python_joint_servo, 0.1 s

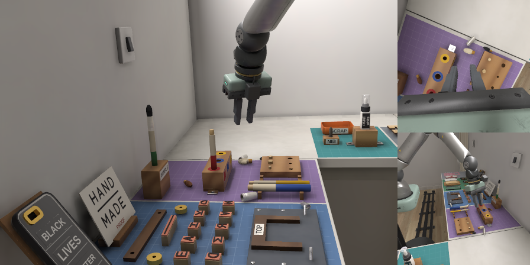R joints -5 40 -45 102 30 34 11, 534 -306 142, 16 -29 -95, -89 -46 -1, 23. Torso joints 518. Base. Camera 442 718 374, 20 -95 -25, -98 -19 -7
arm.servo_j([-0.083, 0.691, -0.779, 1.775, 0.525, 0.599, 0.194])
arm.gripper.move(0.023)
torso.move(0.518)
base.move(0.000, 0.000, 0.000)

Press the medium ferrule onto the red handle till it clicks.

arm.servo_j([0.008, 0.806, -0.804, 1.593, 0.569, 0.836, 0.374])
